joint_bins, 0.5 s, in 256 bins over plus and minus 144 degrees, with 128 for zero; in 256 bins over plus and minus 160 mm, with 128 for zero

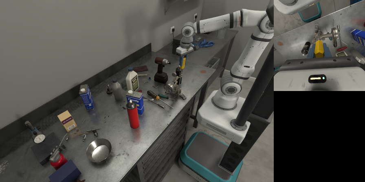R joints -21 -14 118 -2 74 36, 355 109 317, 5 -1 -100, 25 97 0, 25. Torso joints 526. Base. Camera -59 950 853, 56 -53 -64, -74 -67 -10

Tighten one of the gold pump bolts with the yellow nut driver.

128 128 128 128 128 72 35 128 128 128 128
